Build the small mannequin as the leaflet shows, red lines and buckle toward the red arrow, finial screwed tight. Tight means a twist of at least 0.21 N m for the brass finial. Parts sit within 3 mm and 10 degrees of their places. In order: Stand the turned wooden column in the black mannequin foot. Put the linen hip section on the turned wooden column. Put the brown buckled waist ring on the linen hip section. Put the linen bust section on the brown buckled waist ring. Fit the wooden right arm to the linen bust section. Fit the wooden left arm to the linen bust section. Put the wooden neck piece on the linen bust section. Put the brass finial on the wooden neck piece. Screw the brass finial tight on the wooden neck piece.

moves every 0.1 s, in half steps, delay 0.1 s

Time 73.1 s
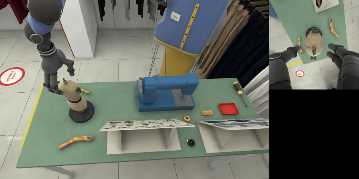C555 R418644362500600499467499406089t500443677i515555678m485555678e436538471

hold
R504498500
R504494500t500504500i500496500m500496500
R504478502t500512500i500488500m500488500
R504460502t500512500i500488500
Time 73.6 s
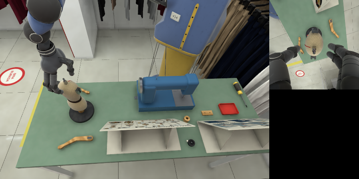C555 R418644362500600499467499406088t500444677i515554678m485554678e436538471

R502442506t500512500i500488500m500488500
R495432512t500512500i500488500m500488500e522472501
R474438535t500512500i500488500m500488500
R453456559t500508500i500493500m500493500
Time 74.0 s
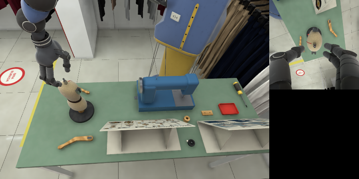C555 R417633363500600499467499406058t500459677i515540678m485540678e439532473

R442498569500498500500t500507498i500494499m500494499
R440540569t500503500i500497500m500497500e462520546
R449568559502498500500t500507499i500495499m500495499
R458582548502496502500t500515496i500489497m500488497
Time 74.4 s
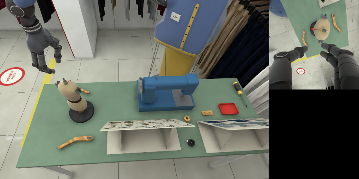C555 R405632377500600499468499405040t500468676i515531678m485531678e434532485

R466592542500496502500t500502500i500498500m500498500
R470596540t500496501e457554524
R470594538500498500500i500504502e455564522
R470596538500496500500t500496501e449582523
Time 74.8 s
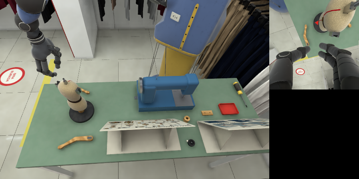C555 R396653387499600500470499405029t500474675i515526677m485526677e424542493

R468598538
R470596536498498500500i500501500e455584526
R472594536498496500500e461578524
R470594538e465580522
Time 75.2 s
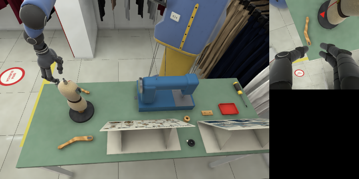C555 R388675395500600500472500404035t500470676i515528678m485528678e414558499

R474586533500498502500e467584524
R476584531e475570517
R481574523498498500500e482556509
R487564519e483562511
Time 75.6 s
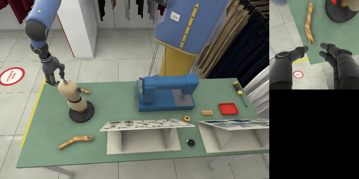C555 R382693402500600500474500403035t500470676i515529678m485528678e408574504

R493554512e486556503
R496544508e492538496
R500530502e496526492
R502520500
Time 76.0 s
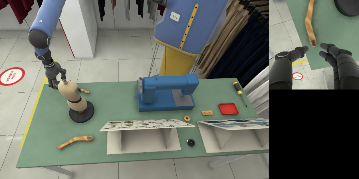C555 R379709406500600499474499403035t500470676i515529678m485528678e405583505

R502508500
hold
hold
hold
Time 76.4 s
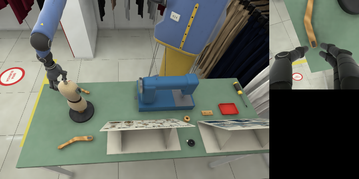C555 R379712406500600499474499403035t500470676i515529678m485528678e405585505

hold
R504500500
R504504502
R504506502502498500500
R504508502
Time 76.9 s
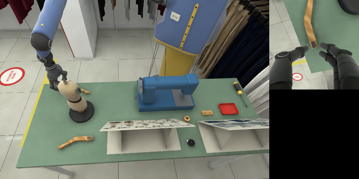C555 R379713406500600499474499403035t500470676i515529678m485528678e405586505

R504508500
R504506502
R504506502
R502506500
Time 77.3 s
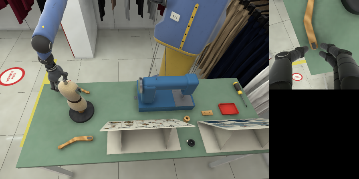C555 R379716406500600500475500403035t500470676i515529678m485528678e405587504

R502508500e498522494
R504508500e496528498
R502508502e496528498
R502504502e498520496
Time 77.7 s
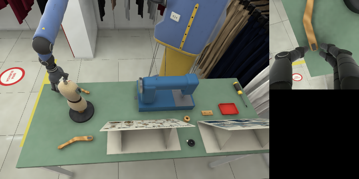C555 R379718406500600500475500403035t500470676i515529678m485528678e404590504

R504504502
R504502500
R502502500
hold
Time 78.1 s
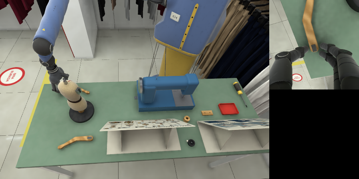C555 R379720406500600500475500403035t500470676i515529678m485528678e404592505

R502496502
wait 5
Rt500501500i500499500m500499500
Rt500509500i500490500m500491500
Rt500505499i500496499m500496499
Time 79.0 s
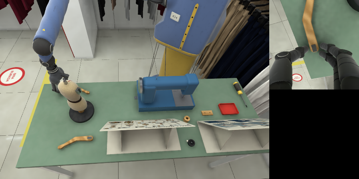C555 R379720406500600500475500403034t500471676i515528678m485527678e404592505

Rt500513496i500490497m500490497
Rt500520492i500485495m500485495
Ri500484495
R502496500i500482494m500490497
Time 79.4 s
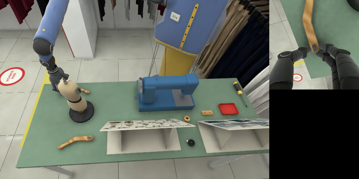C555 R379720406500600500475500403016t500481674i515524678m485515675e404592505

Rt500515494i500479493m500494498
Rt500512496i500482494m500497500
Rt500509497i500484495m500500501
hold
Rm500504500
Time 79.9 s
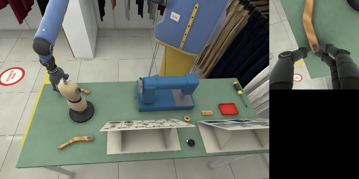C555 R379720406500600500475500403015t500480675i515523678m485513675e404592505

Rm500507498
hold
Rm500507498
Rm500507498
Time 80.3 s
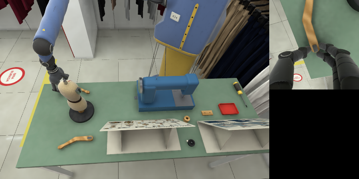C555 R379720406500600500475500403018t500480675i515523678m485519674e404592505

Rm500510500
Rm500512502
hold
hold
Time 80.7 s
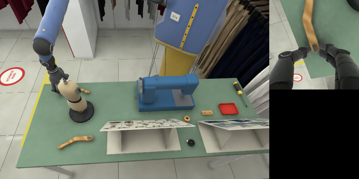C555 R379720406500600500475500403024t500480675i515523678m485530674e404592505

hold
R504480500
R504462500500498502500
R506444500500488502500
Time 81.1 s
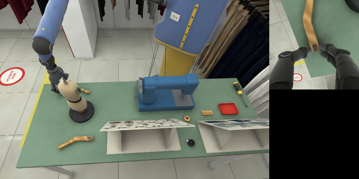C555 R379717406500600500475500403025t500480675i515524678m485533675e404592505

R508430498502476500500
R512420491502462500500e509458489
R517418489502448500500e511454487
R519420487502442500500e513452487
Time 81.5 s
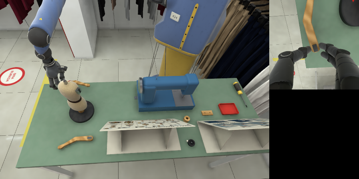C555 R380705405499600500493500400025t500480675i515524678m485533675e405584506

R519428487502442498500e513458485
R519430487502444498500e513460485
R519428487502444500500e515458485
R517430487502448500500e515460485
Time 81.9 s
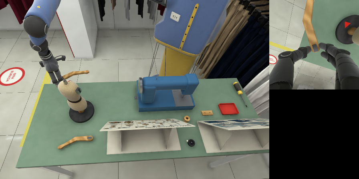C555 R385687402500600500542500409025t500480675i515524678m485533675e408573505

R519432487502452500500e515464485
R517440489500462500500e513470485
R514450491500472500500
R510462493502482500500
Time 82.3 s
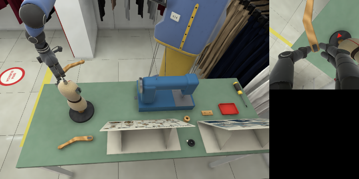C555 R388673399500600500570500428025t500480675i515524678m485533675e411564504

R510472495502490500500
R508484498
R504492500500498500500
hold
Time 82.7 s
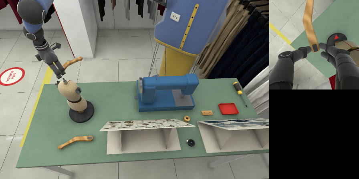C555 R389669398500600500575500434025t500480675i515524678m485533675e413561503

hold
Rm500503501
Rt500506498i500490497m500503500
Rm500503500
Rm500502500
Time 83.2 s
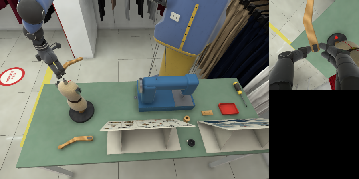C555 R389669398500600500575500434027t500480675i515524678m485536675e413561503

Rm500502500
Rm500502500
hold
hold
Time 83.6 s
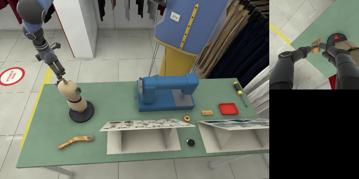C555 R389669398500600500575500434028t500480675i515524678m485538675e413561503

hold
hold
hold
R508478500500498500500
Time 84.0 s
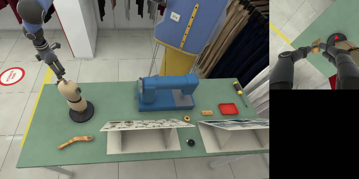C555 R389669398500600500575500434028t500480675i515524678m485538675e413561503

R516462497500492500500
R539456488500482500500
R565460481502470498500e515476479
R583460472502458498500e521468471
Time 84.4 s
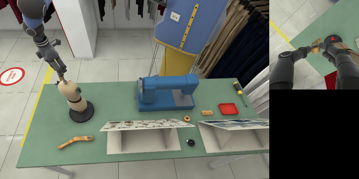C555 R395662396500600500582500442028t500480675i515524678m485538675e414558502

R589462469502448498500e526462467
R593462469502440498500e540442460
R592460467502434498500e544440456
R588462463504434498500e540456452
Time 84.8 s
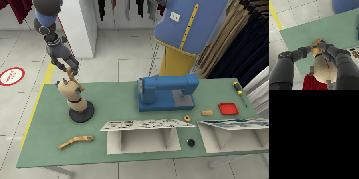C555 R414654389501600502598500481028t500480675i515524678m485538675e421547496

R584468460504434496500e539466446
R579470450504432496500e545468438
R577472440502432498500e550470427
R566480426502438500500e556478417
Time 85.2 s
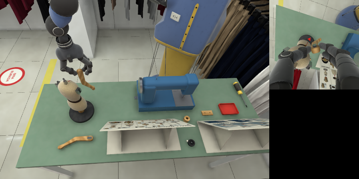C555 R431647378501600505595498532028t500480675i515524678m485538675e431536484

R552484419502442500500e559486409
R538492418502450500500e557496411
R522498425500460500500
R503502442500470500500e527520439
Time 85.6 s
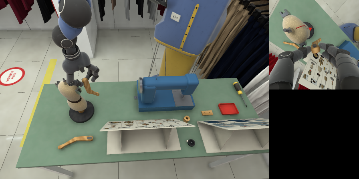C555 R441645360499600507573496568028t500480675i515524678m485538675e444532466

R488504461500480502500
R481506483498490502500
R482504501498496500500
R490498507
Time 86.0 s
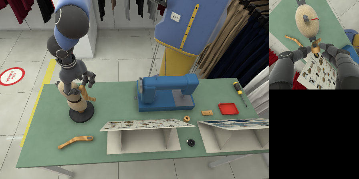C555 R438647353498600507564496577028t500480675i515524678m485538675e448534456

hold
hold
hold
R502498502500500502500
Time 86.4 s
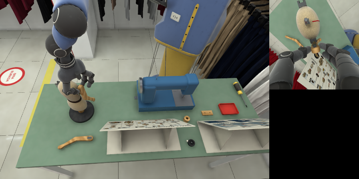C555 R437647354498600506563496577028t500480675i515524678m485538675e447535457

R500500502500500504500
R498500502502498504500
R498502502502496506500
R500502502502496506500
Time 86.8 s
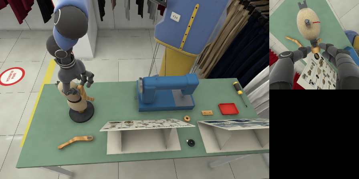C555 R436648354496600507563497578028t500480675i515524678m485538675e448534456

R502502502
R502502502
R502502502
R502502500
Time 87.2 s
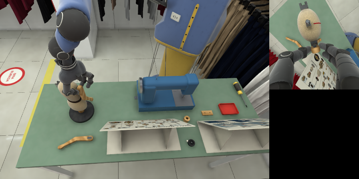C555 R435649354494599508562497579028t500480675i515524678m485538675e449534455

R504504500
R504504502
R504506502
R502508500
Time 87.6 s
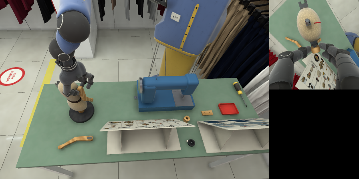C555 R435650354494599508562497579028t500480675i515524678m485538675e449535455

R502508500
R504508502
R504508502
R504508502500498500500
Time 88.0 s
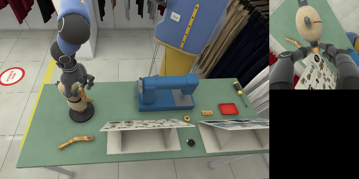C555 R436653354494599508562497579028t500480675i515524678m485538675e448536455

R504506502
R504504502
hold
R502500500
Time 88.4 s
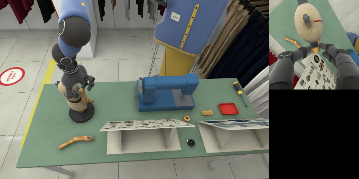C555 R436655354494599508561497579028t500480675i515524678m485538675e447537455

hold
hold
R504496502
hold
hold
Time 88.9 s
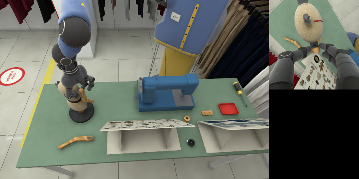C555 R436655354494599508561497579028t500480675i515524678m485538675e447538454

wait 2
Rt500506498i500491497
R502498500t500503499i500496499
Rt500499500i500501500
Rt500498500i500502500m500502500
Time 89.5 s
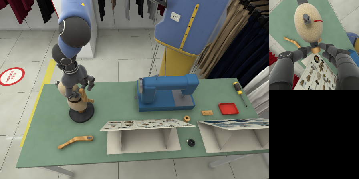C555 R436655354494599508561497579029t500480675i515524678m485538675e447538454

Rt500497500i500502500m500504500
Rt500496500i500503500m500505500
Ri500503500m500502500
Rt500492501i500506500m500499501
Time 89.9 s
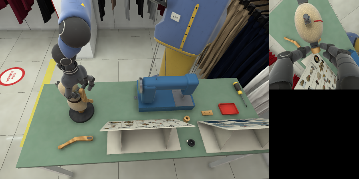C555 R435655354494599508561497579035t500477675i515527678m485541675e447538454

R504496502t500491501m500498502
Rm500496502
Rm500495502
Rt500498501m500494502
